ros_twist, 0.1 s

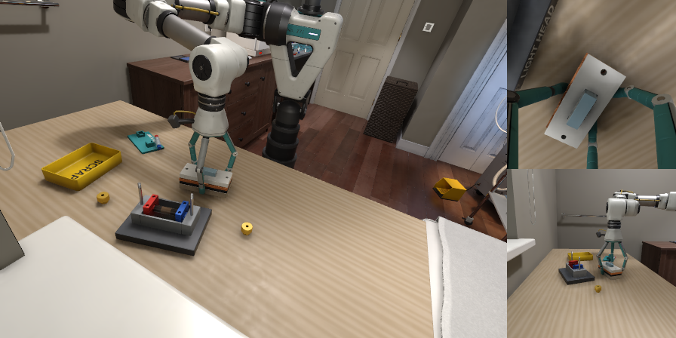R 548 -83 796, 0 0 -100, -98 -21 0, 62, tips 0 -46 199, 27 18 198, -28 18 199. Base. Camera 1042 172 1214, -80 -22 -55, -35 93 14

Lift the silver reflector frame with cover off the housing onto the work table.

twist: {linear: {x: 0.000, y: 0.000, z: 0.000}, angular: {x: 0.00, y: 0.00, z: 0.00}}
gripper: {position: 0.047}
thumb: {thumb_x: 0.000, thumb_y: 0.000, thumb_z: 0.000}
index: {index_x: 0.000, index_y: 0.000, index_z: 0.000}
middle: {middle_x: 0.000, middle_y: 0.000, middle_z: 0.000}
cmd_vel: {linear: {x: 0.000, y: 0.000}, angular: {z: 0.00}}
